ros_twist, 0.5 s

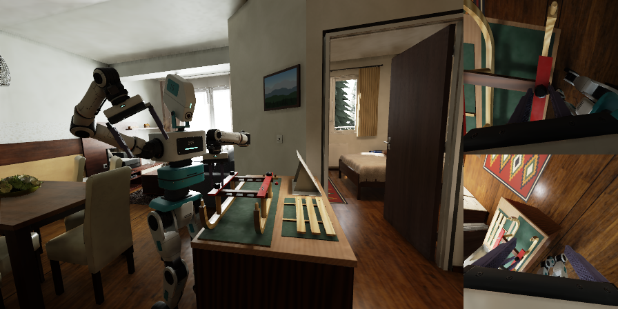R 407 -435 445, 26 32 -91, -60 -69 -42, 128. L 383 -50 199, 0 1 -100, -78 -62 -1, 42. Base. Camera 1105 -858 504, -60 79 -14, 80 60 -5

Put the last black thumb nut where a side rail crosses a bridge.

right_twist: {linear: {x: 0.000, y: 0.000, z: 0.000}, angular: {x: 0.00, y: 0.00, z: 0.00}}
right_gripper: {position: 0.128}
left_twist: {linear: {x: -0.010, y: 0.104, z: 0.068}, angular: {x: 0.00, y: -0.01, z: 0.35}}
left_gripper: {position: 0.045}
cmd_vel: {linear: {x: 0.000, y: 0.000}, angular: {z: 0.000}}
